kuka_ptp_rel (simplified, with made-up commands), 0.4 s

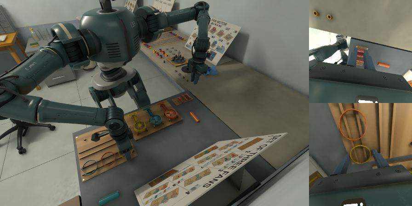R joints 92 55 -116 112 -98 67 -17, 406 -244 13, 0 1 -100, -97 24 0, 67. L joints 111 68 -124 125 -90 74 130, 361 284 91, 0 -1 -100, 97 -25 0, 19. Torso joints 379. Base. Camera 730 -356 592, -54 48 -69, 67 74 -2

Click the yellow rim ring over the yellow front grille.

R: PTP_REL {A1 0.29, A2 0.06, A3 0.19, A4 0.33, A5 0.20, A6 0.36, A7 0.17}
R: GRIP(49.5)
